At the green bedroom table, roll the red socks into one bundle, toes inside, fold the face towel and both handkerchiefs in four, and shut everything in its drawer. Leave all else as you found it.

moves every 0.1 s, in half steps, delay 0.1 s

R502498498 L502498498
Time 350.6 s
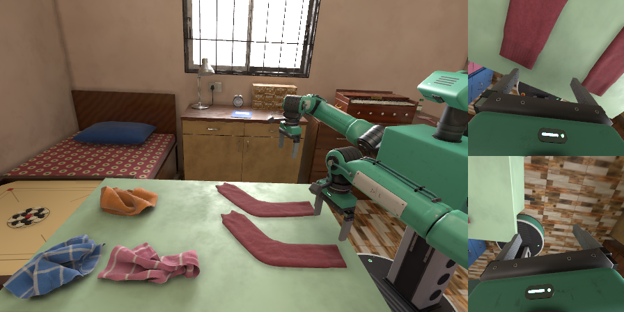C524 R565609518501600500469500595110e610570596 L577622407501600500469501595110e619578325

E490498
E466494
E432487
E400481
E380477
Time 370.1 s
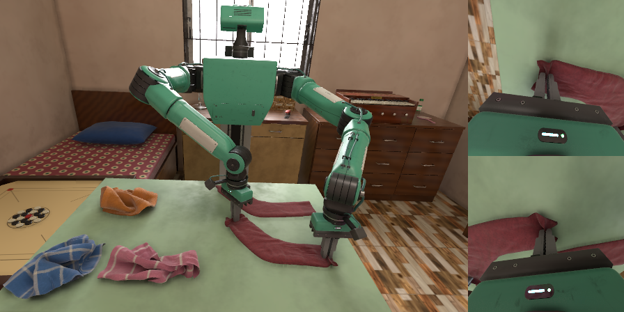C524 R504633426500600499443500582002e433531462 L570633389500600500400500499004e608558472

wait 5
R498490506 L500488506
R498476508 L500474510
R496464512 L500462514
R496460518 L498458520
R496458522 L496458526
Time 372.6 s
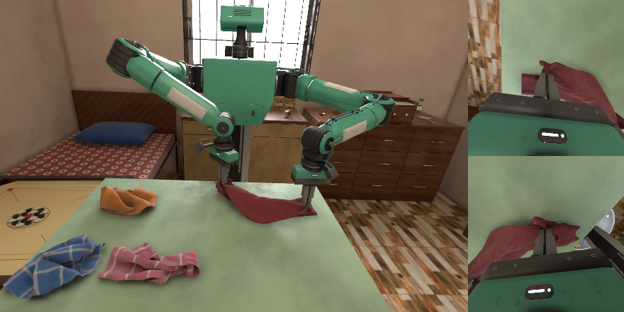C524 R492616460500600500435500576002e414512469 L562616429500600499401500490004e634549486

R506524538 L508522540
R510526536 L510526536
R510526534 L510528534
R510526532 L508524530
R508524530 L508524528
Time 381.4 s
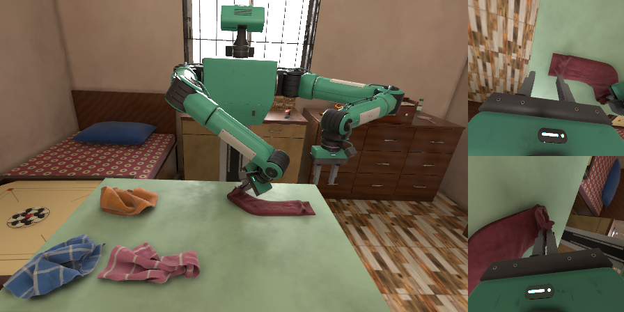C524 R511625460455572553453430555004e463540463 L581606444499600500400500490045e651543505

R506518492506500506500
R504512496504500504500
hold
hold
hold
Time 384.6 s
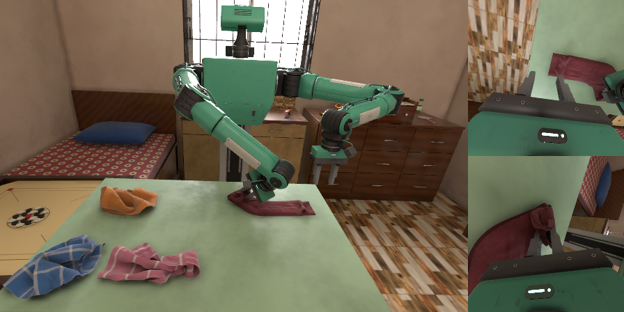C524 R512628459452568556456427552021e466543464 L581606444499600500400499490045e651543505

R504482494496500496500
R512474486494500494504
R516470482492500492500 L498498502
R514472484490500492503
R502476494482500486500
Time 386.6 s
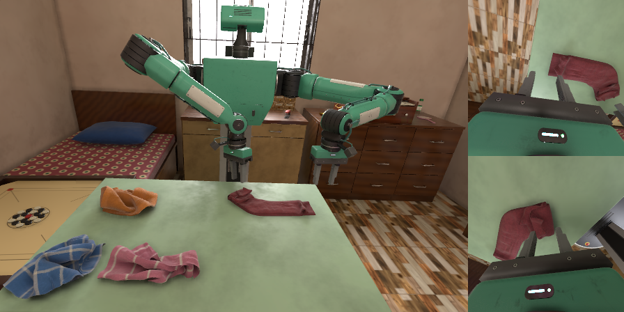C524 R507617465513598485436519575040e425508467 L581606444499600500400499490045e651543505

R486506516474500478500
R486504516476500480500
R490502512484500486500
R496498504
hold
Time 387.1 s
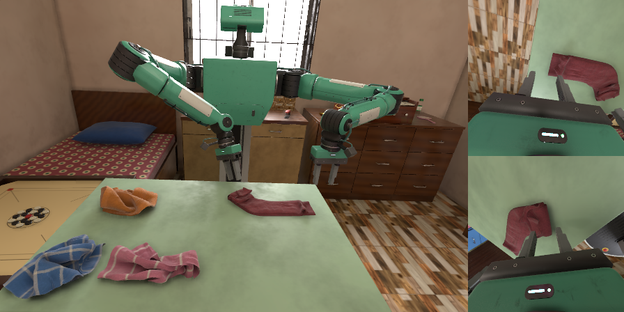C524 R504619468528591468441542569040e416516468 L581606444499600500400500491045e651543505

hold
hold
hold
R464480504506498506500 L466504510498512498500
R430460506512496512500e438452536 L434512518498524496500
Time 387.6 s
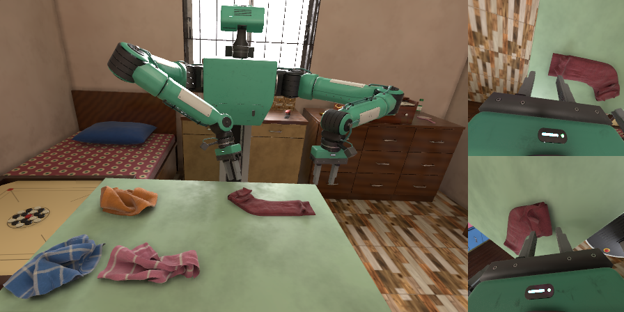C524 R502617468526592469440540569040e414513469 L579606445500600500400500493045e651543504

R412448506514494514500e410460548 L414516524498530494500
R410452508514494514500e410474550 L416514522498530494497
R412450506514494514500e412484554 L418514522498530496500
R416450506514494516500e414490556 L422516522498530498500
R416452504516494516500e428488556 L422516524498528496500
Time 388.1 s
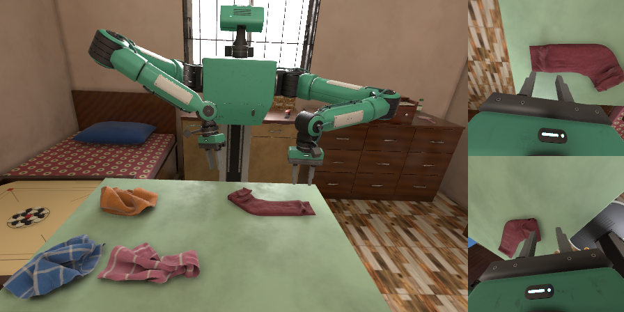C524 R480604470515597482432523570040e391506483 L558611450504600498402504520042e639546491

R416458502514494514500e436480558 L422516524498528496500
R418462494510488512500e434490558 L420516522498530496500
R420468488506480510500e430522556 L420516522498530496500
R420470482506476508500e436530554 L418516522498530496500
R422474480504476508500e446520552 L420516522498528496497
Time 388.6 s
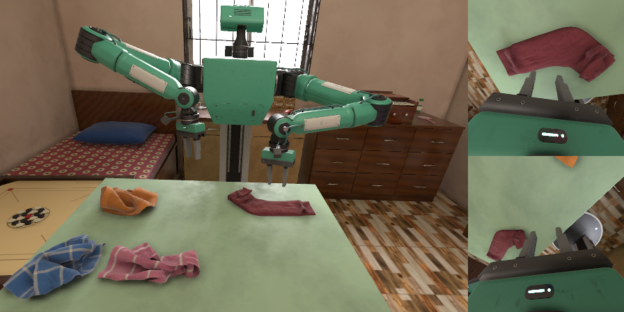C524 R461596468508599492423511563040e373507498 L539615455507600495410508543042e623549478

R422474478504476508500e456510550 L422516522498528496500
R424476478504476508500e462508546 L422514522498528498500
R424474478504476506500e464516544 L422514522498530498500
R424474478504476506500e464532540 L422516522498530496500
R424474478504476508500e468530536 L422516522498530496500
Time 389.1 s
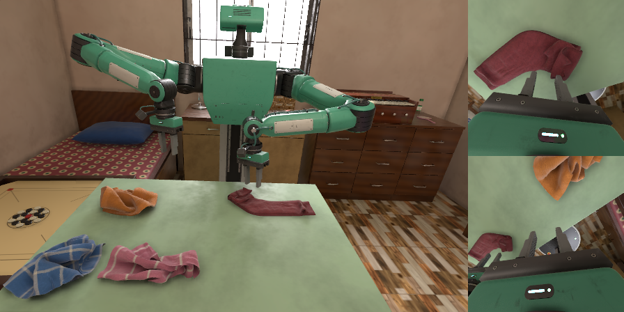C524 R438589462503600498410504543040e361512512 L516620461509599491427512567039e603552468

R428476480504478508500e478516530 L426514520498526496500
R456484488502486506500 L456508514498516498500
R486492496
L504500502
hold
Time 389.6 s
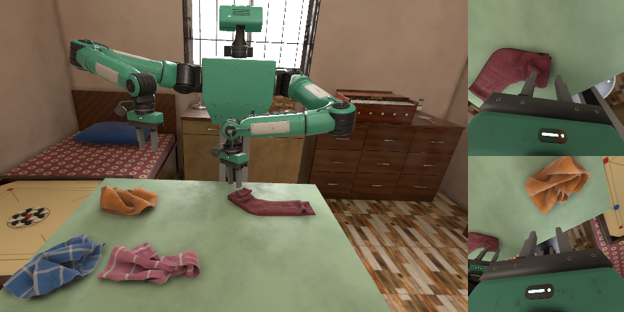C524 R428586459500600500406500533040e358514516 L506622463509599489436514575039e593553465

hold
hold
R502498504
R504498504
L504498500
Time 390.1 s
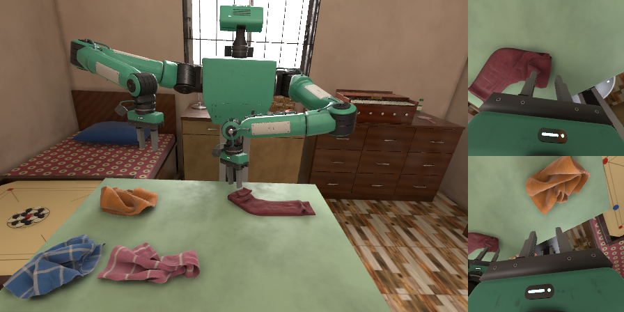C524 R428586459500600500406500534040e358514516 L506622463509599489436514575039e593553465

hold
L502498502
hold
L504504502
L508516502498500498500
L510526502496500498500
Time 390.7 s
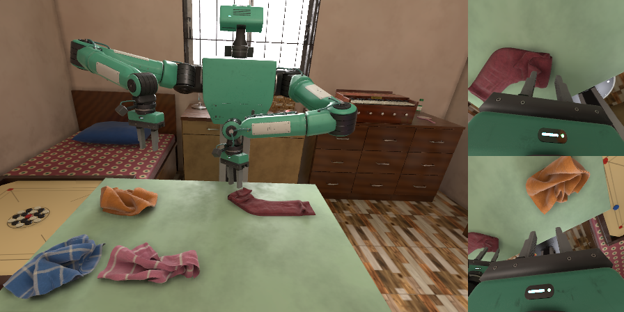C524 R428586459500600500406500534040e358514516 L507623463509599489436514575039e593554466

L510528502496500498500
L510526502
L506522500498500498500
L504520500
L504520500
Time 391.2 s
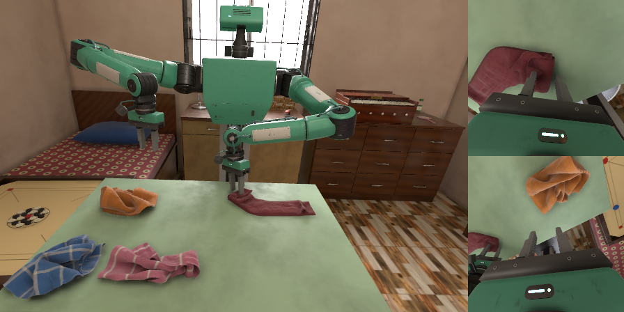C524 R428586459500600500406500534040e358514516 L508630463511598487436518575039e593557466

L504516498500500500494
L506506496
L506502498500500500494
L506502496
L506502496500500502492
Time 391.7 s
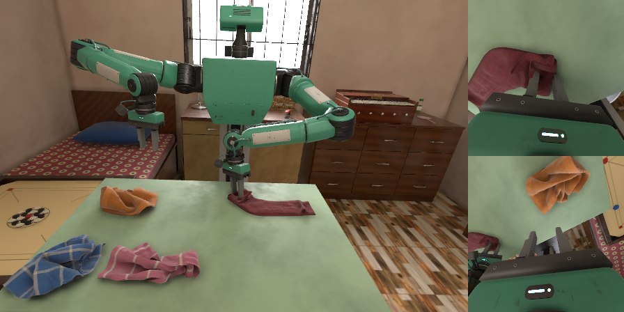C524 R428586459500600500406500534040e358514516 L509632462512598486436518575027e593558467

L506502496
L506502496502500500493
L508502496
L506504496500500500495
L508504496
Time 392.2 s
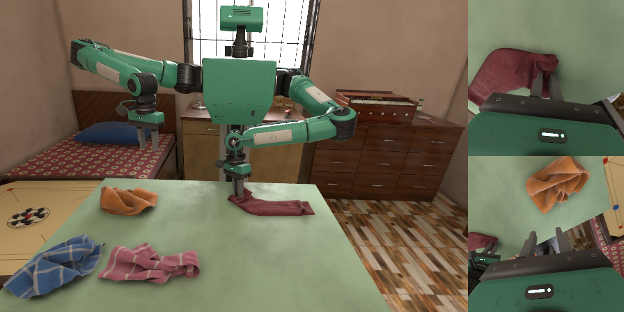C524 R428586459500600500406500534040e358514516 L510632461511598487436518575010e595558467

L508504496500500500495
L506504498500500500495
hold
hold
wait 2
L504492500508496510500
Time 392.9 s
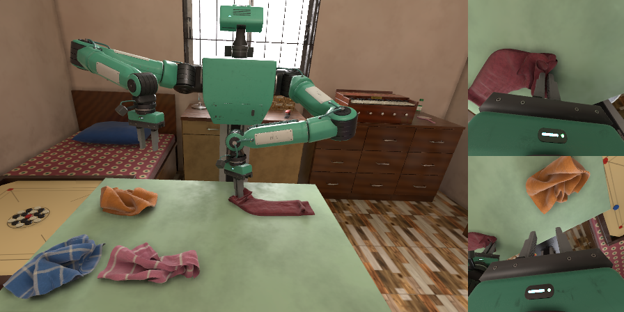C524 R428586459500600500406500534040e358514516 L511632460511598486436518575006e595558467

L506478498516492520500
L510472494522490526500
L512470494522488526490
L514472492520488526500
R502498502 L516474492520490526500
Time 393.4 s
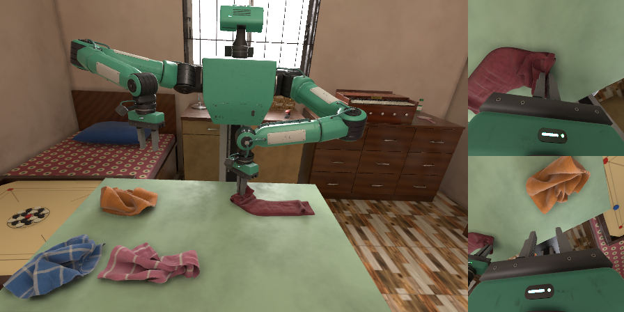C524 R428586459500600500406500534040e358514516 L513626459491600503429492570005e608559472

L518478488520490526500
L520484488520490526500
L520490486520488526500
L522492486520488526500
L522496484520490526500e536518528
